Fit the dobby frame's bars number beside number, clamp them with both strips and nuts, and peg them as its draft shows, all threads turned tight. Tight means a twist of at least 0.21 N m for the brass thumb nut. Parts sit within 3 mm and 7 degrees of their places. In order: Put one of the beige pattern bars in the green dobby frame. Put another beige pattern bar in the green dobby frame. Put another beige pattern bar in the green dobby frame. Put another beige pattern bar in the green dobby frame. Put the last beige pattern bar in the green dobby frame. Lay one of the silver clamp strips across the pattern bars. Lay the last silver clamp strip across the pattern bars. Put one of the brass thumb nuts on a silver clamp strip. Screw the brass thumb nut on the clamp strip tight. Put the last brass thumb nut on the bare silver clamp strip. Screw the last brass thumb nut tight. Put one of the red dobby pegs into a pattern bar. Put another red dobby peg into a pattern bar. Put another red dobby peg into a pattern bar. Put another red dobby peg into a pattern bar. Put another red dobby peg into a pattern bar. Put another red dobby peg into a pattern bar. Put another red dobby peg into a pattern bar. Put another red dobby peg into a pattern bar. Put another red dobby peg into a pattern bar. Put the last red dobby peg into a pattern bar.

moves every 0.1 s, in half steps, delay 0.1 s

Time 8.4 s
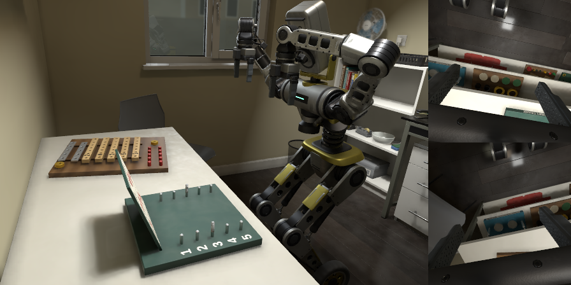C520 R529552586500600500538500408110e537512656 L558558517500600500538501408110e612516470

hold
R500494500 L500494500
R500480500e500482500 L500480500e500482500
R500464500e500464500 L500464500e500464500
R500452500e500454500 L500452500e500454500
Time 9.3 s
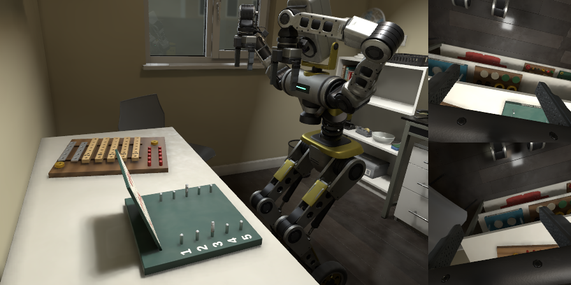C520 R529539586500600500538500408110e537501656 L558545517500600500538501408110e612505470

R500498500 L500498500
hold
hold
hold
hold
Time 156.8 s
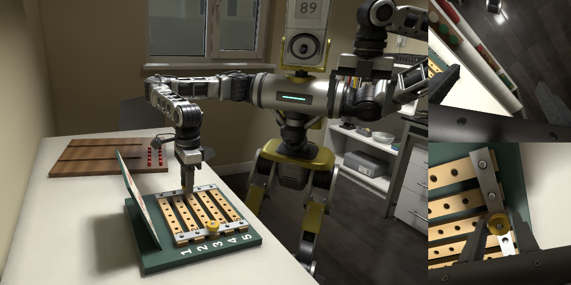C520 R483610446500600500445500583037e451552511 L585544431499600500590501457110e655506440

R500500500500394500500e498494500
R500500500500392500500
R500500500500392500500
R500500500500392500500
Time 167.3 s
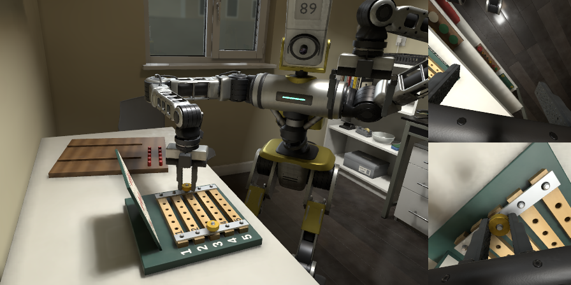C520 R483610446500600500597500478027e451552511 L585544431499600500590501457110e655506439

R500502500500606500500
R500502500500606500500
R500502500500608500500e498498500
R500502500500608500500
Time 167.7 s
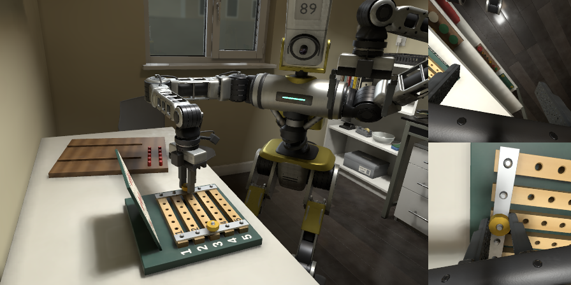C520 R483610446500600500554500416027e451552511 L585544431499600500590501457110e655507439

R500502500500608500500
R500502500500608500500
R500502500500608500500e498498500
R500502500500608500500
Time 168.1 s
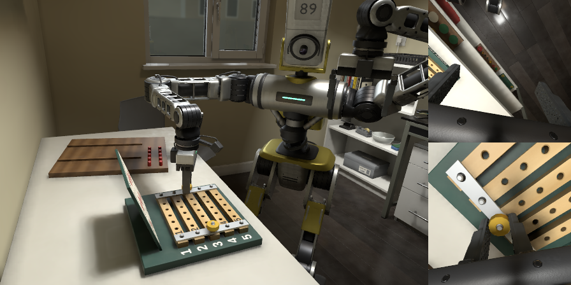C520 R483611446500600500478500402027e451552511 L585544431499600500590501457110e655507439

R500502500500608500500
R500502500500608500500
R500502500500608500500
R500502500500608500500e498496500
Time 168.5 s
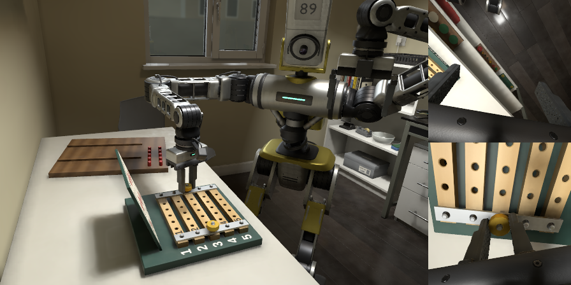C520 R483611446500600500416500446027e451552511 L585544431499600500590501457110e655507439

R500502500500608500500
R500502500500608500500
R500502500500608500500
R500502500500608500500
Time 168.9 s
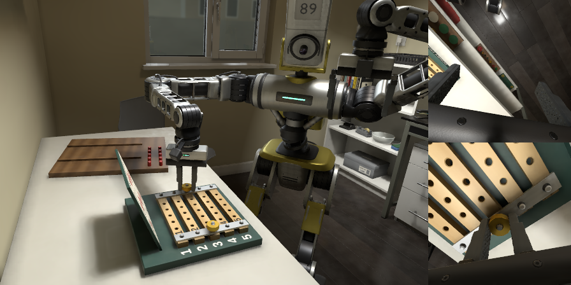C520 R483611446500600500402500522027e451552511 L585544431499600500590501457110e655507439

R500502500500608500500e498498498
R500502500500606500500
R500502500500606500500
R500502500500608500500
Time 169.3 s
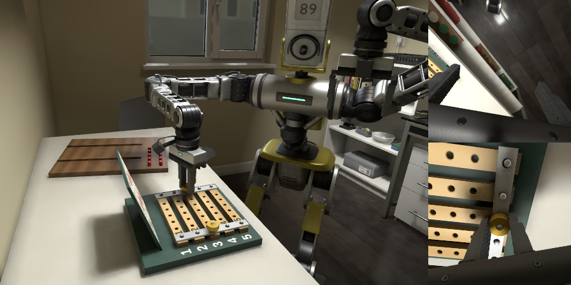C520 R483611446500600500438500579027e451552511 L585544431499600500590501457110e655507439

R500502500500608500500
R500502500500608500500e498496498
R500502500500608500500
R500502500500608500500
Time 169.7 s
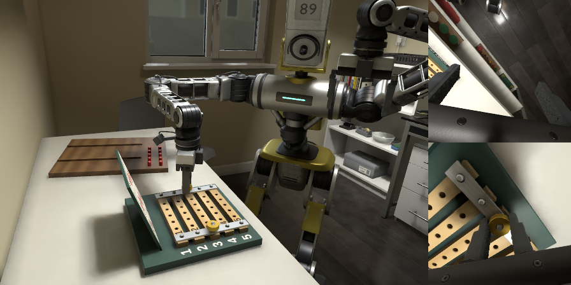C520 R483611446500600500522500598027e451552511 L585544431499600500590501457110e655507439

R500502500500600500500
R500502500500564500500
hold
R500502500500504500500
